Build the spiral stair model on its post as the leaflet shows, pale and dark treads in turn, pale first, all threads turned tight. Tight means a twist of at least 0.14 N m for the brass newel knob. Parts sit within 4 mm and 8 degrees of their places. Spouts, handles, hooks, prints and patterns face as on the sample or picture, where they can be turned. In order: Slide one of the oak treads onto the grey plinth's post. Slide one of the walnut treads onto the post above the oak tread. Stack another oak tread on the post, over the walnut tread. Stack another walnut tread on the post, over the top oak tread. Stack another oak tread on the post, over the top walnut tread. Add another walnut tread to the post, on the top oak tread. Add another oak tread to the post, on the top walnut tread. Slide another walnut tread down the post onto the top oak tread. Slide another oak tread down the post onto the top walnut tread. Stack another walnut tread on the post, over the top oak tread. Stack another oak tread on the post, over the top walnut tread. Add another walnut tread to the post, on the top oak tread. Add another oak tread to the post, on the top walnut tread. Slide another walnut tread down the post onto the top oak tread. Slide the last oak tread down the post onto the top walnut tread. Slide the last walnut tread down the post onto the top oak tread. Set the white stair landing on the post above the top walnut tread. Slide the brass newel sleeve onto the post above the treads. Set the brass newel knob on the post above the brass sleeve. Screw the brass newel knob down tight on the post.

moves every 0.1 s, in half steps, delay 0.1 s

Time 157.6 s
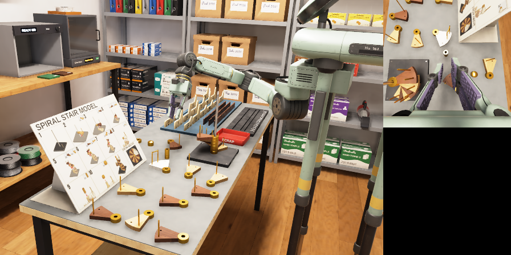C519 R483606587480586454409501541018e573580651

R458508504500538502500
R461508502500538502500
R463510501500536500500
R463512501502536500500
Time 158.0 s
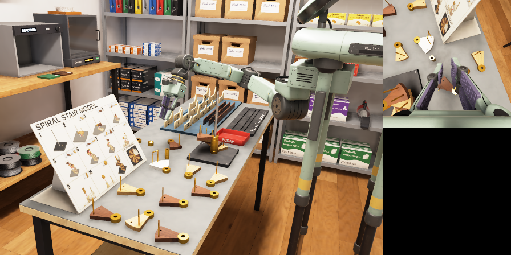C519 R472608588467587463426501568018e571576650

R465512501502536502500
R469512502500538502500
R469512500500538500500
R470514498500538500500
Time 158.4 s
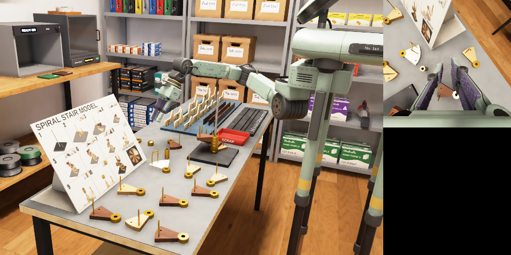C519 R465611588458587473448500585018e568571648

R472516498500536500500
R471516500500538500500
R471516500500538500500
R474516499500536502500
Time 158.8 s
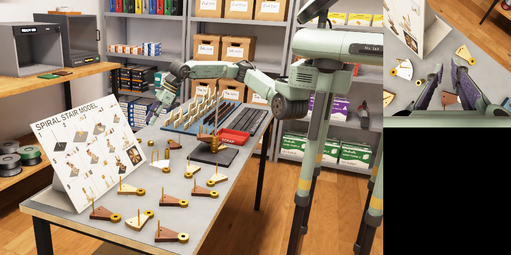C519 R458614588452587486473501596018e562566645

R476516499502538502500
R475516501502538500500
R475516501500536500500
R475518501500536500500e467484471
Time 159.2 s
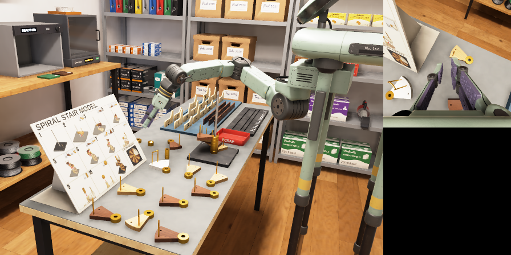C519 R453618588450587500501500600018e555562641

R477516502500538500500
R479514502500538500500
R482512500500536500500
R485512501500534500500
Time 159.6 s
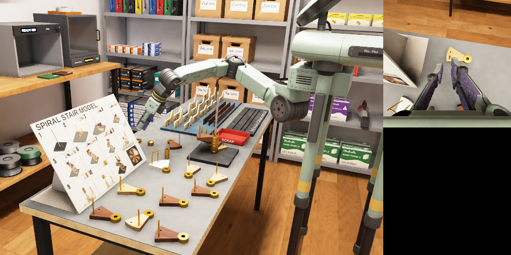C519 R448621588452587514529500596018e547560634

R489510502500528500500
R493506503502524500500
R498504502502516500500
R498502500500510500500
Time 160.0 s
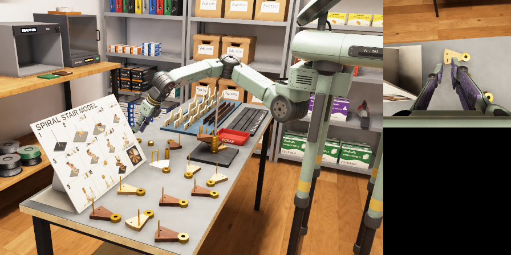C519 R446623589456587524548500588018e542559630

hold
hold
hold
R495510503
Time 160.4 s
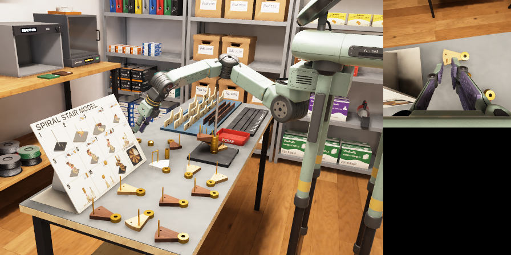C519 R446623589457587525550500587018e542559629

R491522506
R482538511
R477546514
R477544512
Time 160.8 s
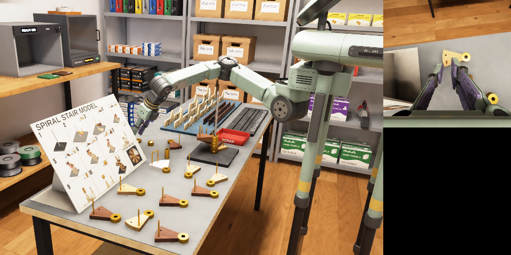C519 R443629590457587525550500587018e540564629

R482536509
R489524506
R493516505
hold
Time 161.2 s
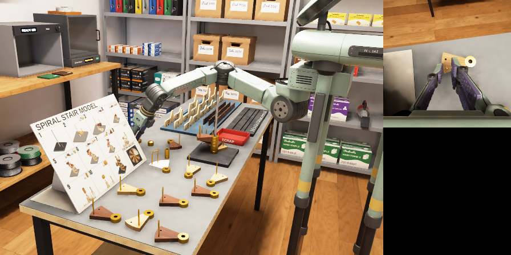C519 R439636592457587525550500587018e538568629

hold
R500500500500500500482
hold
R500500500
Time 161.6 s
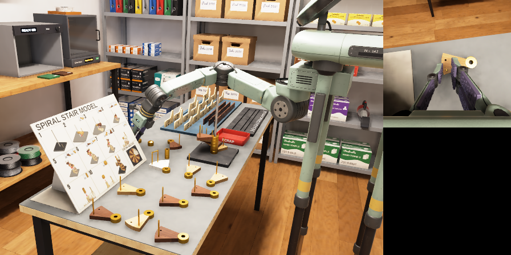C519 R439637592457587525550500587016e538568629

hold
hold
hold
hold
